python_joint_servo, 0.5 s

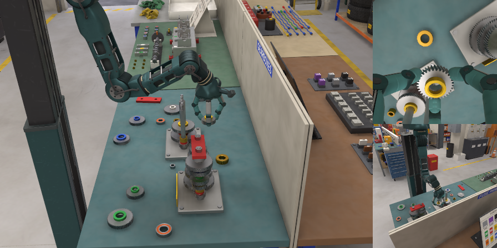R joints 18 8 112 22 -85 149, 458 -81 195, 0 0 -100, -95 -31 0, 43, tips 0 -29 152, 26 15 152, -26 15 152. Torso joints 828. Base. Camera 201 -1336 914, 12 86 -50, 99 -16 -4
arm.servo_j([0.316, 0.133, 1.947, 0.389, -1.487, 2.593])
arm.gripper.move(0.043)
arm.move_thumb(0.000, -0.029, 0.152)
arm.move_index(0.026, 0.015, 0.152)
arm.move_middle(-0.026, 0.015, 0.152)
torso.move(0.828)
base.move(0.000, 0.000, 0.000)

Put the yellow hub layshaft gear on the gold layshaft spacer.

arm.servo_j([0.154, 0.030, 2.322, 0.425, -1.757, 2.665])
arm.gripper.move(0.028)
arm.move_thumb(0.000, -0.022, 0.149)
arm.move_index(0.018, 0.010, 0.148)
arm.move_middle(-0.018, 0.007, 0.148)
